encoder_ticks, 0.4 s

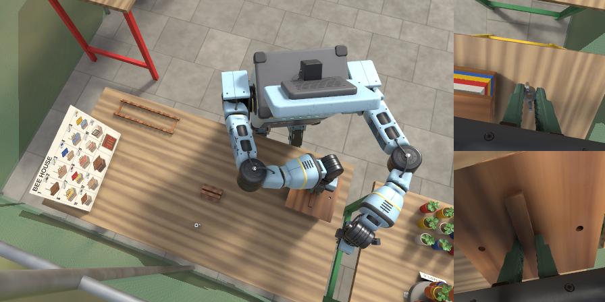R joints 118 -1 -99 101 -94 88 -53, 392 61 189, 23 -11 -97, 43 90 0, 18. L joints 118 17 -103 65 -77 85 107, 598 122 217, 1 -1 -100, 87 -49 1, 16. Torso joints 471. Base. Camera 659 -291 1540, -34 -1 -94, 7 100 -3
3386,2041,921,3198,978,3052,1442,18,3390,2246,880,2784,1171,3013,3261,16,471,0,0,2048

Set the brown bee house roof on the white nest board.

3380,2040,915,3196,971,3048,1443,0,3389,2247,880,2784,1171,3012,3261,0,472,0,0,2048
